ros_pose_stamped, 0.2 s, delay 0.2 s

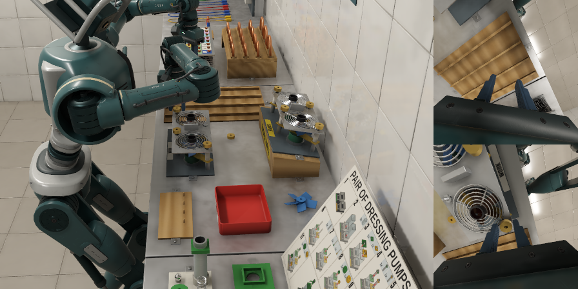R 290 131 104, 1 -1 -100, -98 18 -1, 31. L 347 350 177, -1 0 -100, -66 75 1, 42. Base. Camera 223 -1543 942, 10 86 -51, 99 -12 0
right_pose: {position: {x: 0.2902, y: 0.1307, z: 0.1043}, orientation: {x: 0.639, y: -0.769, z: 0.008, w: 0.001}}
right_gripper: {position: 0.0308}
left_pose: {position: {x: 0.3473, y: 0.3502, z: 0.1773}, orientation: {x: 0.354, y: -0.935, z: -0.003, w: 0.003}}
left_gripper: {position: 0.0416}
base: {forward: 0.0000, left: 0.0000, turn_left: 0.000}

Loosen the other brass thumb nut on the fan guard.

right_pose: {position: {x: 0.2901, y: 0.1323, z: 0.1046}, orientation: {x: 0.428, y: -0.904, z: 0.006, w: -0.004}}
right_gripper: {position: 0.0397}
left_pose: {position: {x: 0.3472, y: 0.3507, z: 0.1768}, orientation: {x: 0.354, y: -0.935, z: -0.003, w: 0.003}}
